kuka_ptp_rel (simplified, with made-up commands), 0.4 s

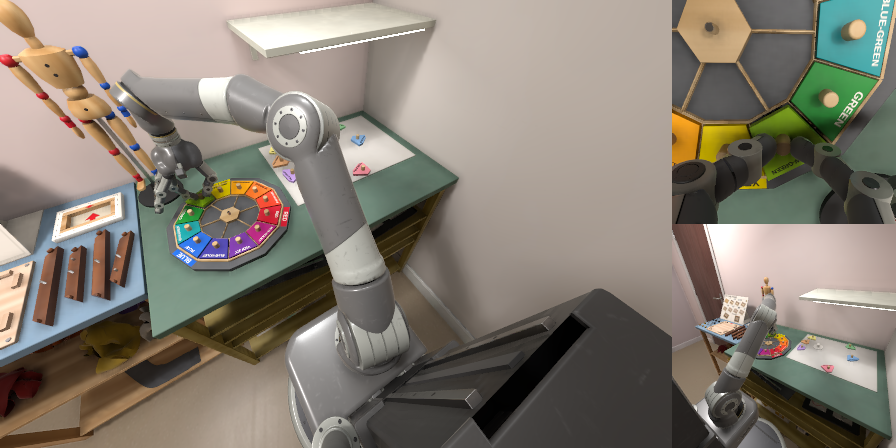R joints 12 43 55 70 -62 98 -77, 660 220 61, 0 5 -100, 7 100 5, 11, tips 0 -19 176, 30 110 168, 0 15 178, -30 109 168. Torso joints 514. Base. Camera 4 118 556, 52 -32 -79, -52 -85 0

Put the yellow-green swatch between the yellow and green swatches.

PTP_REL {A1 -0.14, A2 -0.07, A3 -0.19, A4 1.20, A5 -0.29, A6 -1.78, A7 1.42}
GRIP(0.0)
